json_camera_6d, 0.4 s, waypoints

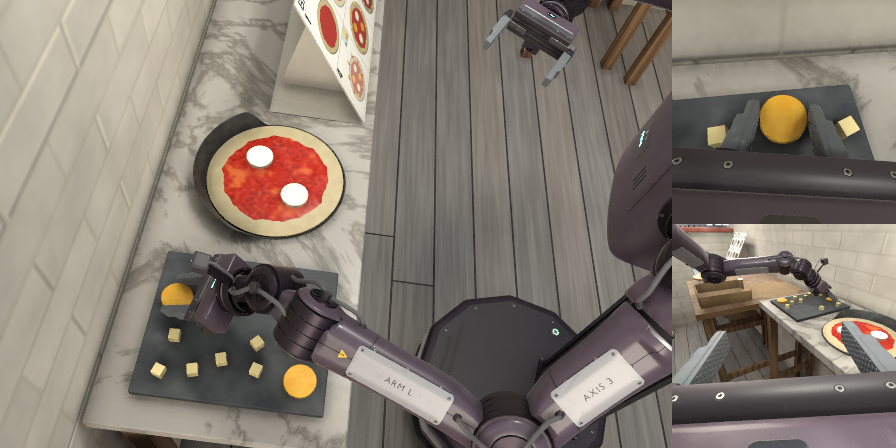R 318 -285 1029, -58 70 -42, -80 -58 15, 110. L -248 112 931, -80 10 59, 29 -80 53, 47. Base. Camera 905, 9 -52 -85
{"right": {"position": [0.318, -0.285, 1.029], "rotation": [0.133, -0.423, -0.897, -0.804, -0.575, 0.152], "gripper": 0.110}, "left": {"position": [-0.248, 0.112, 0.931], "rotation": [-0.529, -0.593, -0.607, 0.290, -0.798, 0.528], "gripper": 0.047}, "base": [0.000, 0.000, 0.000]}

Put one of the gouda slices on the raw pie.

{"right": {"position": [0.318, -0.285, 1.028], "rotation": [0.135, -0.421, -0.897, -0.803, -0.576, 0.150], "gripper": 0.110}, "left": {"position": [-0.246, 0.097, 0.909], "rotation": [-0.526, -0.593, -0.610, 0.290, -0.799, 0.526], "gripper": 0.045}, "base": [0.000, 0.000, 0.000]}
